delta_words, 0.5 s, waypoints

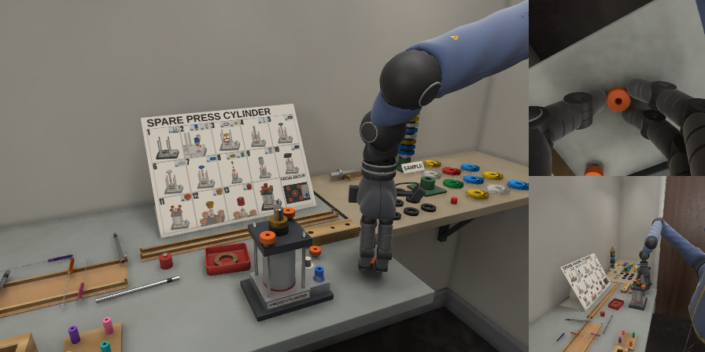R 203 410 586, 0 100 0, -17 0 -99, 17, tips 0 -22 176, 15 19 178, -15 16 178. Base. Camera 1234, -1 36 93, 100 2 0

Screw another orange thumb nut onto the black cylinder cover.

R right 0 close 17t500512496i500493498m500493497 B500500500
